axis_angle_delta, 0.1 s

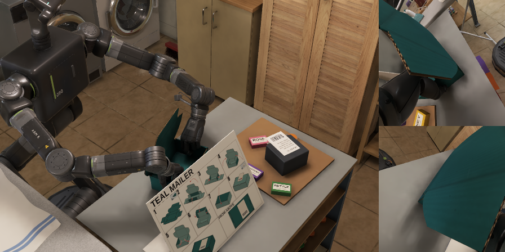R 577 -98 888, 10 -14 -98, -8 99 -15, 12, tips 15 33 123, 23 61 123, 6 60 123, -11 47 61, -22 42 51. L 555 106 894, 6 3 -100, 0 100 3, 4, tips 15 -38 123, 22 -57 124, 6 -55 123, -10 -44 55, -22 -42 51. Base. Camera 1258 -1154 2279, -37 66 -66, 88 48 -1

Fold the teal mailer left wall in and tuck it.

right position: 0.0 0.2 0.1; rotation: 0.99 0.15 0.00 5.2; gripper: 0.0; thumb: 0.3 2.6 -1.1; index: 0.0 -0.2 -0.1; middle: 0.0 -0.2 0.0; ring: 0.0 -0.1 -0.1; little: 0.0 -0.1 0.1
left position: -0.1 0.0 -0.9; rotation: 0.05 1.00 0.05 0.5; gripper: 0.0; thumb: 0.2 -2.3 -1.0; index: -0.1 1.0 -0.4; middle: -0.1 1.0 -0.5; ring: 0.0 0.0 0.0; little: 0.1 0.0 0.0
base: 0.0 0.0 0.0
